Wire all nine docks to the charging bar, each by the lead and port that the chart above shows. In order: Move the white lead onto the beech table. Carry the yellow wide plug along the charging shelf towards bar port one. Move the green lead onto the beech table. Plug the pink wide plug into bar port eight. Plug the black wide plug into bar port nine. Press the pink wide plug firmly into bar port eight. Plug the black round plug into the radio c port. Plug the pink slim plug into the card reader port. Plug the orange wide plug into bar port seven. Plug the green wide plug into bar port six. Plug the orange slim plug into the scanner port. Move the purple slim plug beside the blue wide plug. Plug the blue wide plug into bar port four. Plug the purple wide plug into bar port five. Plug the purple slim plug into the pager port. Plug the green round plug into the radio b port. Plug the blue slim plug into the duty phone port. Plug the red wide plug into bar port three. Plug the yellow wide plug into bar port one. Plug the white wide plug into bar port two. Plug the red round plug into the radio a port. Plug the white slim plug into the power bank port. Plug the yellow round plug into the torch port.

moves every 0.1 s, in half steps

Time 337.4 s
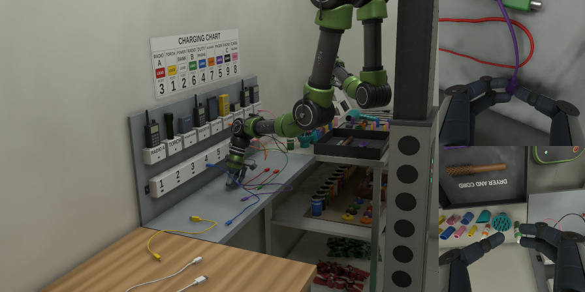C515 R612601774480597510451499413021t500481629i512519631m488519631e639572674 L506653674498592539449533420005t500511628i512486632m488492629e569570603

Lt500501500i500499500m500499500
Lt500502500i500498500m500497500
Lt500504500i500496500m500496500
L502500498t500507501i500494500m500491501
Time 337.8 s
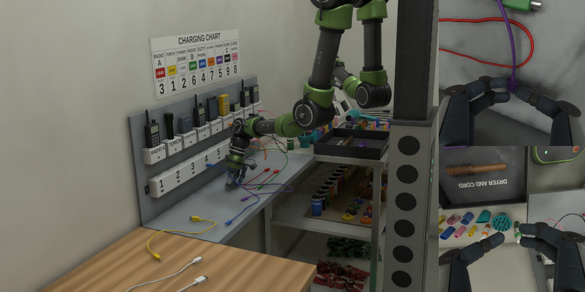C515 R612601774480597510451499413021t500481629i512519631m488519631e639572674 L506653674498592539449533420009t500513628i512484632m488490629e569570603

Li500497499m500492501
Li500499499
Li500501499m500497501
Lt500501500
hold
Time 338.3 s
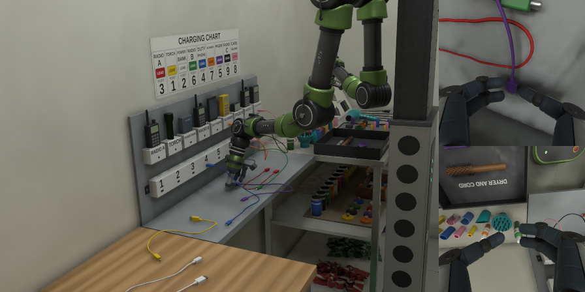C515 R612601774480597510451499413021t500481629i512519631m488519631e639572674 L506653674498592539449533420021t500519629i512481631m488482631e569570603

Lm500499500
hold
L502496500
L502494500
L502490500
L502488498
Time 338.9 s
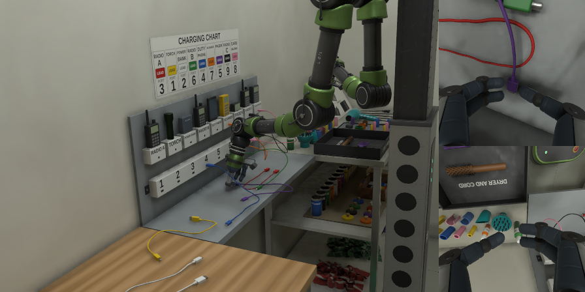C515 R612601774480597510451499413021t500481629i512519631m488519631e639572674 L506653674498592539449533420021t500519629i512481631m488482631e569570603

L502484498493502506500
L504484499482504512500
L506486501473508518500
L508490500467508519500
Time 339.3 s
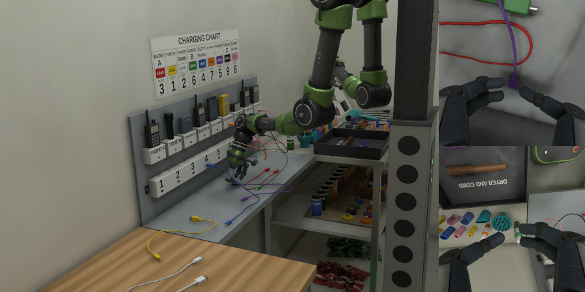C515 R612601774480597510451499413021t500481629i512519631m488519631e639572674 L506650674492595529445520419021t500519629i512481631m488482631e570570604

L508494500467508519500
L508496500471506516500
L504496499482504512500
L504498497491502506500
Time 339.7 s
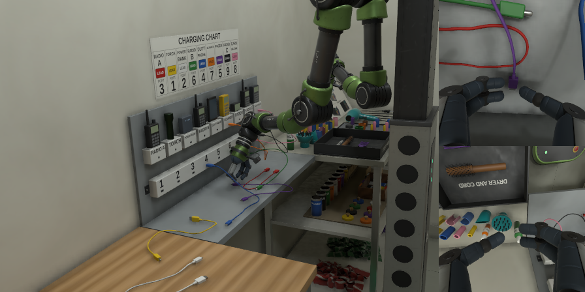C515 R612601774480597510451499413021t500481629i512519631m488519631e639572674 L507650674485598515441504419021t500519629i512481631m488482631e569569609

hold
hold
hold
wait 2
L500498500497506496500
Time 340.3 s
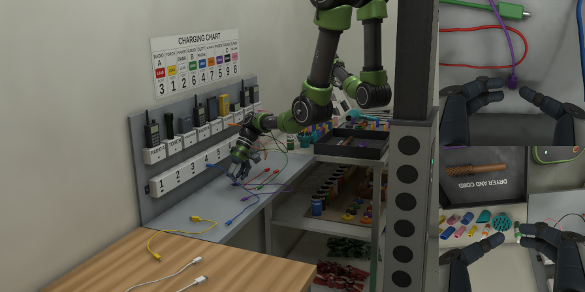C515 R612601774480597510451499413021t500481629i512519631m488519631e639572674 L507650674484598514441502420021t500519629i512481631m488482631e569569609

L500498500494512493500
L500498500492518489500
L500502500492518489500
L502510500
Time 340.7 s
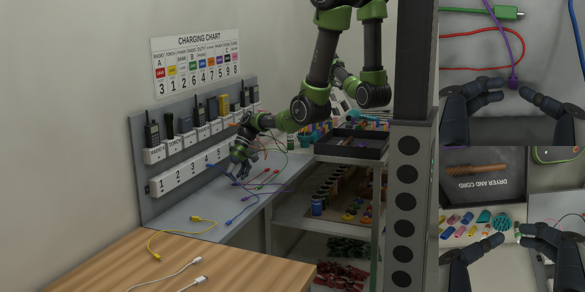C515 R612601774480597510451499413021t500481629i512519631m488519631e639572674 L507650674490599511434502425021t500519629i512481631m488482631e568569611

L502522498497506496500
L502526498
L500524498
L502514498
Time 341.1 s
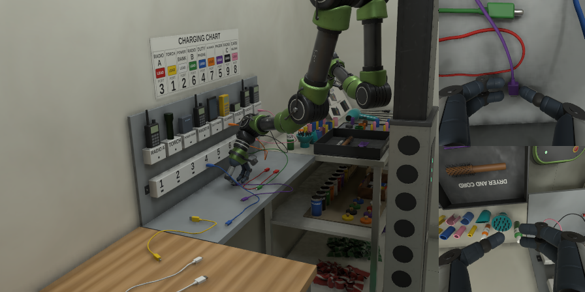C515 R612601774480597510451499413021t500481629i512519631m488519631e639572674 L507654674492599510432502427021t500519629i512481631m488482631e567568613

hold
hold
L502500498
hold
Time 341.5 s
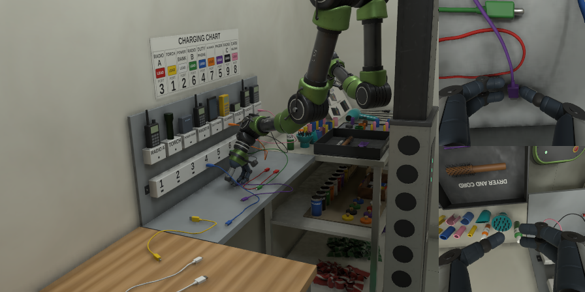C515 R612601774480597510451499413021t500481629i512519631m488519631e639572674 L507655674492599510432502427021t500519629i512481631m488482631e567568613

Lt500496500i500505500m500504500
Lt500495500m500505500
Li500505500m500505500
Lt500495500i500506499m500505500
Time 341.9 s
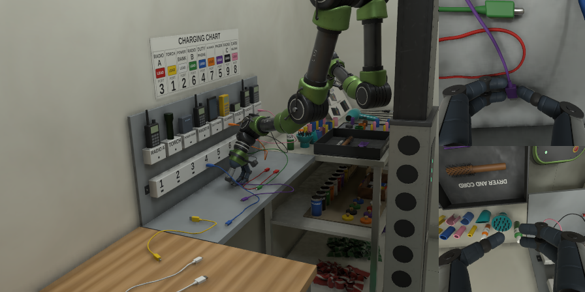C515 R612601774480597510451499413021t500481629i512519631m488519631e639572674 L507655674492599510432502427014t500516629i512485631m488485631e566568613

Lt500500501m500505500
Lt500497499i500502499m500502499
Lt500492495i500506497m500506497
Lt500487492i500509495m500509495
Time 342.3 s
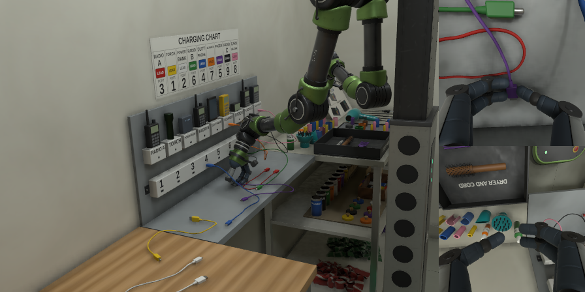C515 R612601774480597510451499413021t500481629i512519631m488519631e639572674 L507655674492599510432502426011t500515630i512488631m488487631e567568613

Lt500487492i500510495m500510495
Lm500510494
hold
Lm500511494
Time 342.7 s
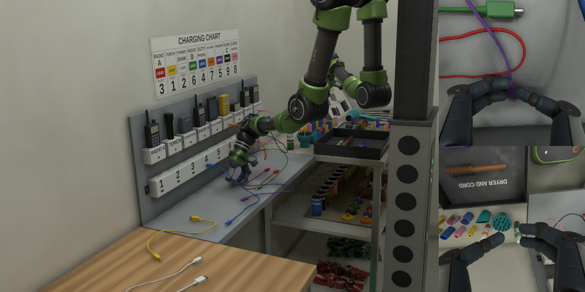C515 R612601774480597510451499413021t500481629i512519631m488519631e639572674 L507654674492599510432502426007t500512628i512489630m488487632e566568613

hold
hold
L502490498
L502476498502500500500
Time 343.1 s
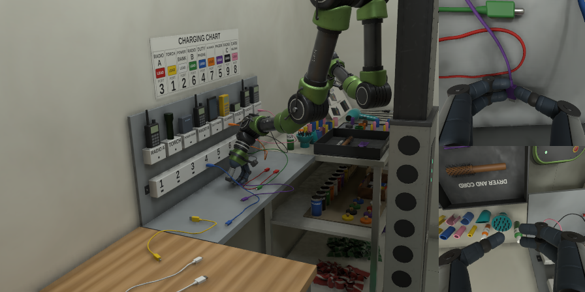C515 R612601774480597510451499413021t500481629i512519631m488519631e639572674 L508654674492599510432502426006t500511627i512489630m488486632e567568613

L502454500509496496500
L500434502521492494500
L494418511538486488500
L488412521550484485500
